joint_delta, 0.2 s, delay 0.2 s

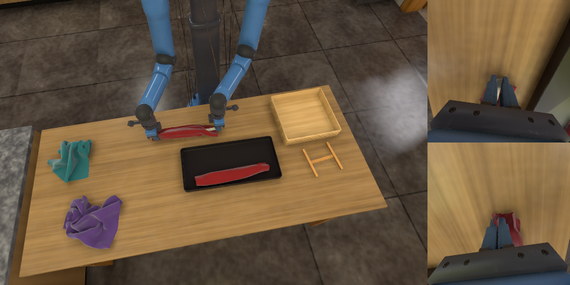R joints 23 -1 98 0 -97 -112, 402 -351 18, 0 0 -100, -100 2 0, 7. L joints -36 9 87 0 -97 -54, 413 -30 26, 0 0 -100, 100 -2 0, 13. Torso joints 757. Base. Camera 1028 -145 1121, -44 6 -90, 18 98 -2

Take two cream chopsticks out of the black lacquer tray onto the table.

R501500496501504499501 L511490512500497489496 B500500500
